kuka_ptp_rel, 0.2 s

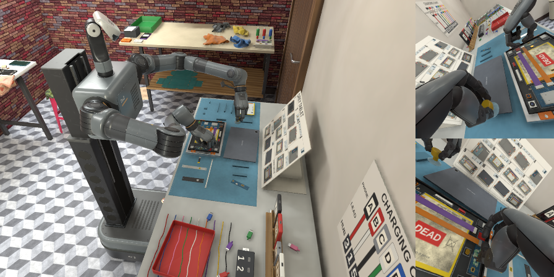R joints 82 33 -102 122 39 -87 127, 446 50 37, 0 0 -100, 99 -16 0, 0, tips 17 35 108, 25 58 109, 6 44 75, -13 40 67. L joints 42 65 -39 91 104 -67 -48, 591 259 80, -3 -3 -100, -32 95 -2, 14, tips 17 -29 124, 25 -60 125, 6 -59 125, -14 -43 56. Torso joints 620. Base. Camera 603 -931 950, -11 75 -65, 99 14 -1

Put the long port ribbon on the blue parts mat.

R: PTP_REL {A1 -0.55, A2 -0.41, A3 -0.49, A4 -0.86, A5 -0.71, A6 0.48, A7 0.05}
R: GRIP(3.9)
R: SET_thumb({thumb_x -0.1, thumb_y -3.5, thumb_z 0.0})
R: SET_index({index_x 0.3, index_y 1.2, index_z -1.0})
L: PTP_REL {A1 0.03, A2 -0.01, A3 -0.02, A4 0.03, A5 -0.04, A6 0.01, A7 0.07}
L: GRIP(0.0)
